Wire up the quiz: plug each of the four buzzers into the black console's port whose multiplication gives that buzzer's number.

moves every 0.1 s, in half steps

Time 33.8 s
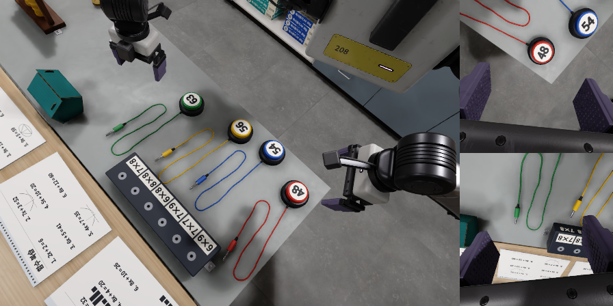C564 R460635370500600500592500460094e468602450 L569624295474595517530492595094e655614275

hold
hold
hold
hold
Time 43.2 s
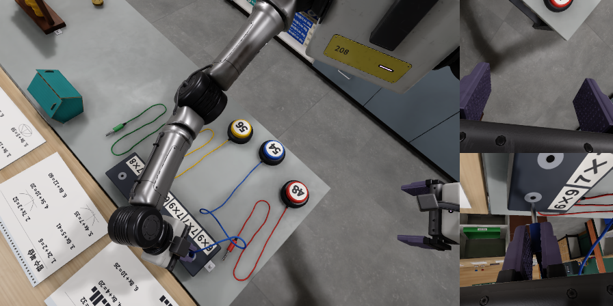C564 R496667262551584481535500594013e498633348 L606624279474595517530492595094e692614279

hold
hold
R500502502
R500506502502500498500
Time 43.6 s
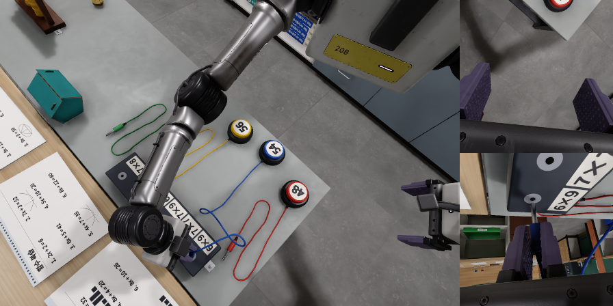C564 R496668262551584481535500594013e498634349 L606624279474595517530492595094e692614279

R500510502
R500510500
R500514500
R500518500
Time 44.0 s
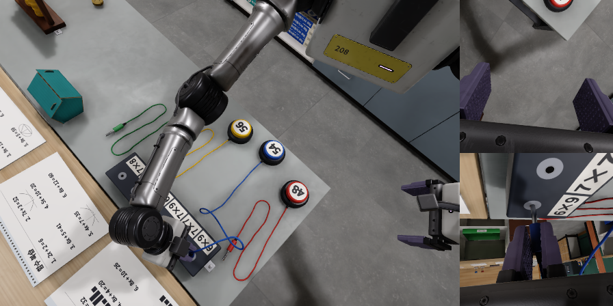C564 R496670262552584482535499594013e499634348 L606624279474595517530492595094e692614279

R502522502
R502524502502502502500
R502528504
R502534506
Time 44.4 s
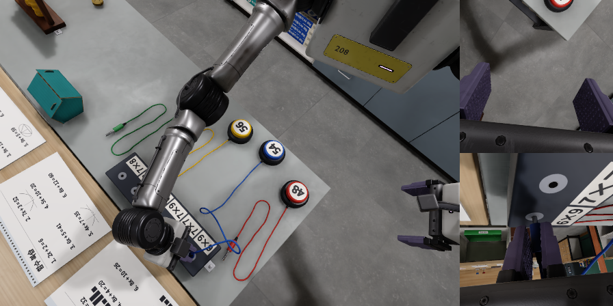C564 R496674262551584481536500593013e500635348 L606623279474595516530492595094e692614279

R504534508504498502500
R504534508
R504530508
R504526510
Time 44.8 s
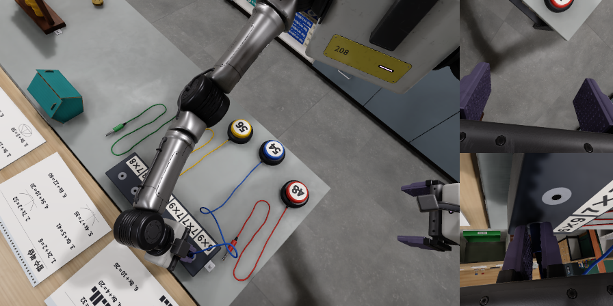C564 R496677262551584481535500594013e500636348 L606623278474595516530492595094e692614279

R506526510506500504500
hold
R504518508504500502500
R502510506502500500500
